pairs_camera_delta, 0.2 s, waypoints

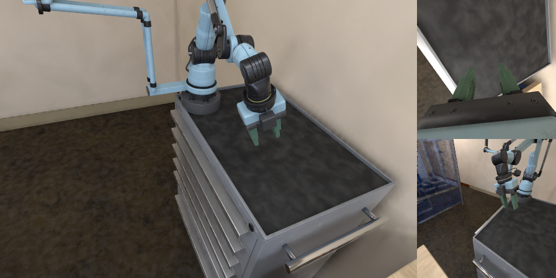R 146 -11 612, 27 57 78, 93 -37 -5, 46. Camera 630, 6 -76 -65

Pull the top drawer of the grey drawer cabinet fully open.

position x=-20 y=+34 z=-9 rotation rx=+2.4 ry=+8.2 rz=-4.0
